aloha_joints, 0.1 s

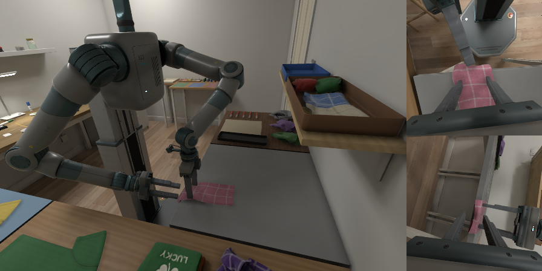R joints -50 19 -20 112 -141 -20 -127, 258 -173 754, 93 25 -26, 25 7 97, 52. L joints 79 -17 -127 99 -107 59 -52, 332 -164 774, 0 0 -100, -7 100 0, 70. Torso joints 792. Camera 591 -769 1377, -27 85 -46, 96 28 -5
[1.385, -0.294, -2.212, 1.721, -1.875, 1.036, -0.915, 0.55, -0.871, 0.335, -0.342, 1.953, -2.462, -0.354, -2.223, 0.40, 0.792]

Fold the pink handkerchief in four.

[1.382, -0.294, -2.215, 1.717, -1.877, 1.034, -0.916, 0.55, -0.872, 0.334, -0.341, 1.954, -2.461, -0.352, -2.224, 0.43, 0.792]
